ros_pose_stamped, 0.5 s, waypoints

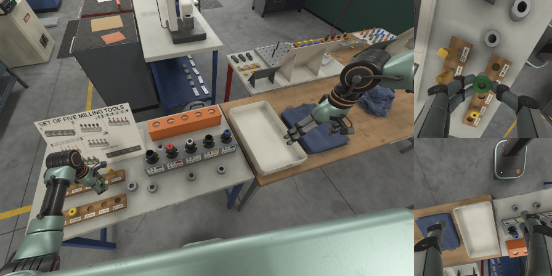R 394 -395 421, 0 0 -100, 0 100 0, 126, tips 0 -75 146, 12 74 147, -12 74 147. L 455 406 133, 0 0 -100, -88 -48 0, 23, tips 0 20 145, 12 -20 146, -12 -20 146. Base. Camera 125 -12 875, 56 -9 -82, -16 -99 0
right_pose: {position: {x: 0.3944, y: -0.3947, z: 0.4207}, orientation: {x: 0.000, y: -1.000, z: 0.000, w: 0.001}}
right_gripper: {position: 0.1261}
right_thumb: {thumb_x: 0.0000, thumb_y: -0.0749, thumb_z: 0.1456}
right_index: {index_x: 0.0115, index_y: 0.0737, index_z: 0.1467}
right_middle: {middle_x: -0.0115, middle_y: 0.0737, middle_z: 0.1467}
left_pose: {position: {x: 0.4552, y: 0.4059, z: 0.1334}, orientation: {x: 0.861, y: -0.508, z: 0.001, w: 0.001}}
left_gripper: {position: 0.0230}
left_thumb: {thumb_x: 0.0000, thumb_y: 0.0199, thumb_z: 0.1449}
left_index: {index_x: 0.0115, index_y: -0.0204, index_z: 0.1463}
left_middle: {middle_x: -0.0115, middle_y: -0.0200, middle_z: 0.1460}
base: {forward: 0.0000, left: 0.0000, turn_left: 0.000}

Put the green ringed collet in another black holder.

right_pose: {position: {x: 0.3939, y: -0.3947, z: 0.4208}, orientation: {x: 0.000, y: -1.000, z: -0.001, w: 0.001}}
right_index: {index_x: 0.0115, index_y: 0.0736, index_z: 0.1468}
right_middle: {middle_x: -0.0115, middle_y: 0.0736, middle_z: 0.1468}
left_pose: {position: {x: 0.5166, y: 0.2991, z: 0.1778}, orientation: {x: 0.861, y: -0.508, z: 0.001, w: 0.002}}
left_gripper: {position: 0.0078}
left_thumb: {thumb_x: 0.0000, thumb_y: 0.0063, thumb_z: 0.1399}
left_index: {index_x: 0.0115, index_y: -0.0094, index_z: 0.1423}
left_middle: {middle_x: -0.0115, middle_y: -0.0100, middle_z: 0.1430}
base: {forward: -0.0001, left: 0.0001, turn_left: 0.000}
